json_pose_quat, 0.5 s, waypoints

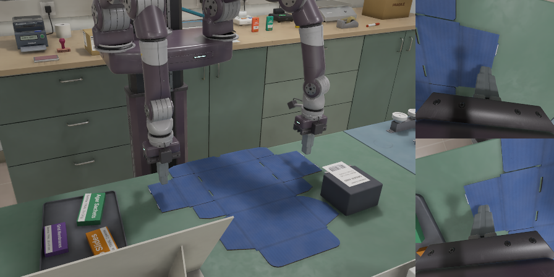R 408 -152 49, 0 1 -100, 1 100 1, 0. L 426 341 49, -1 -1 -100, 1 100 -1, 0. Base. Camera 1343 -424 689, -81 36 -46, 40 92 1
{"right": {"position": [0.408, -0.152, 0.049], "rotation": [0.001, 0.003, 1.000, 0.003], "gripper": 0.000}, "left": {"position": [0.426, 0.341, 0.049], "rotation": [0.004, -0.004, -1.000, 0.004], "gripper": 0.000}, "base": [0.000, 0.000, 0.000]}

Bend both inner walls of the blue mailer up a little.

{"right": {"position": [0.426, -0.204, 0.055], "rotation": [0.002, 0.003, 1.000, 0.001]}, "left": {"position": [0.424, 0.375, 0.054], "rotation": [0.005, -0.004, -1.000, 0.002]}}
